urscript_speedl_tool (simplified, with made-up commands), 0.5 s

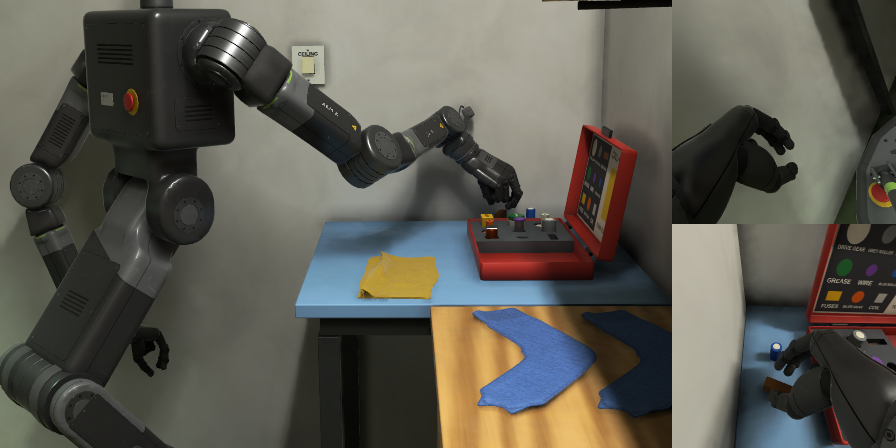R 354 416 2056, 18 89 42, 88 5 -47, 26, tips 15 27 125, 24 67 125, 7 68 125, -10 40 66, -21 39 60. L -434 786 2051, 18 96 21, -63 28 -72, 16, tips 15 -31 124, 23 -62 125, 7 -63 125, -10 -40 66, -21 -39 59. Base. Camera 1274, -1 22 98, 100 2 0

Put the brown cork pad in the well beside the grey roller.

right: speedl(in_tool([-0.011, 0.002, 0.017, 0.00, 0.00, 0.00]), a=5)
right: rq_move(187)
right: set_thumb([0.000, 0.000, 0.000])
right: set_index([0.000, 0.000, 0.000])
right: set_middle([0.000, 0.000, 0.000])
right: set_ring([0.000, 0.000, 0.000])
right: set_little([0.000, 0.000, 0.000])
left: speedl(in_tool([0.000, 0.000, 0.000, 0.00, 0.00, 0.00]), a=5)
left: rq_move(211)
left: set_thumb([0.000, 0.000, 0.000])
left: set_index([0.000, 0.000, 0.000])
left: set_middle([0.000, 0.000, 0.000])
left: set_ring([0.000, 0.000, 0.000])
left: set_little([0.000, 0.000, 0.000])
set_base([0.000, 0.000, 0.000])
